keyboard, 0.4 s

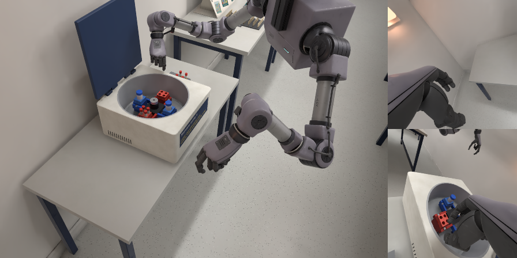R -127 921 1350, -1 100 0, 15 0 -99, 11, tips 15 28 124, 22 65 125, 5 44 74, -11 40 66, -27 38 59. L 91 782 617, 0 100 0, 95 0 32, 62, tips 15 -8 125, 24 -85 125, 5 -85 126, -11 -40 66, -27 -38 59. Base. Camera 1183, 3 71 70, 100 -4 0

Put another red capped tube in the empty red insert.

R> d35 f32 w95 q2
